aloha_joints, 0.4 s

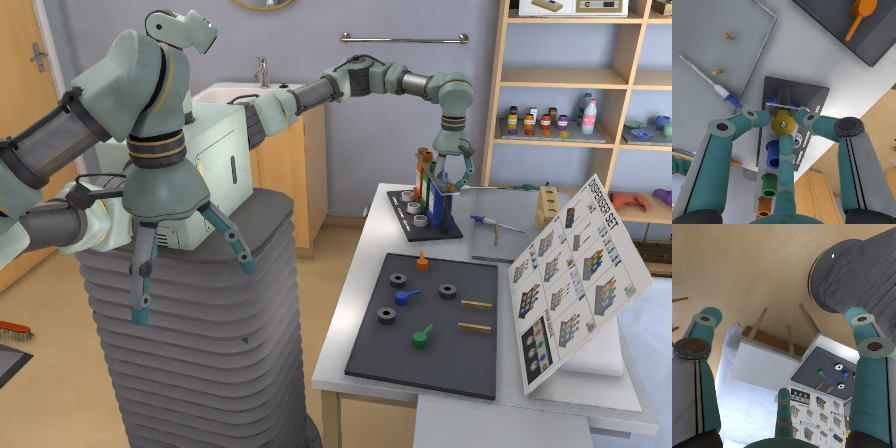R joints 169 73 -126 113 -130 165 57, 278 -418 1175, 0 0 -100, 0 100 0, 142, tips 0 -82 147, 71 41 147, -71 41 147. L joints 109 59 -110 85 -114 106 -126, 512 429 958, 0 0 -100, -44 -90 0, 29, tips 0 22 146, 19 -15 146, -19 -7 145. Torso joints 316. Base. Camera 634 -894 1537, -27 84 -47, 95 30 -2
[1.909, 1.032, -1.917, 1.484, -1.983, 1.856, -2.195, 0.20, 0.000, 0.022, 0.146, 0.019, -0.015, 0.146, -0.019, -0.007, 0.145, 2.943, 1.271, -2.205, 1.971, -2.263, 2.884, 0.990, 1.00, 0.000, -0.082, 0.147, 0.071, 0.041, 0.147, -0.071, 0.041, 0.147, 0.316, 0.000, 0.000, 0.000]

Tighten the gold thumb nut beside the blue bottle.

[1.866, 1.036, -1.837, 1.476, -2.036, 1.913, -1.445, 0.20, 0.000, 0.023, 0.146, 0.019, -0.015, 0.146, -0.019, -0.008, 0.146, 2.943, 1.271, -2.204, 1.971, -2.263, 2.884, 0.991, 1.00, 0.000, -0.082, 0.147, 0.071, 0.041, 0.147, -0.071, 0.041, 0.147, 0.316, 0.000, 0.000, 0.000]
